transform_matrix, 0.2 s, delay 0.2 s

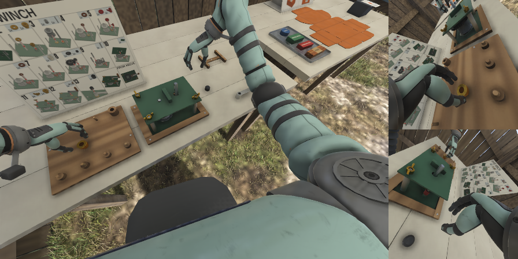R 589 -172 116, 0 0 -100, 8 100 0, 32, tips 13 17 104, 20 62 105, 6 62 105. L 399 281 51, 0 0 -100, -76 65 0, 39, tips 13 -13 105, 20 -66 105, 5 -65 105. Base. Camera 151 -20 456, 43 -17 -89, -28 -96 5
right matrix: -0.997 0.083 -0.002 0.589 0.083 0.997 -0.004 -0.172 0.001 -0.005 -1.000 0.116; gripper: 0.032; thumb: 0.013 0.017 0.104; index: 0.020 0.062 0.105; middle: 0.006 0.062 0.105
left matrix: -0.646 -0.763 0.000 0.399 -0.763 0.646 -0.004 0.281 0.003 -0.003 -1.000 0.051; gripper: 0.039; thumb: 0.013 -0.013 0.105; index: 0.020 -0.066 0.105; middle: 0.005 -0.065 0.105
base: 0.000 0.000 0.000

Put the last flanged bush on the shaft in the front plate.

right thumb: 0.012 0.017 0.104; index: 0.020 0.061 0.105; middle: 0.006 0.061 0.105
left matrix: -0.646 -0.763 0.000 0.400 -0.763 0.646 -0.005 0.280 0.004 -0.003 -1.000 0.033; thumb: 0.013 -0.014 0.105; middle: 0.006 -0.065 0.106
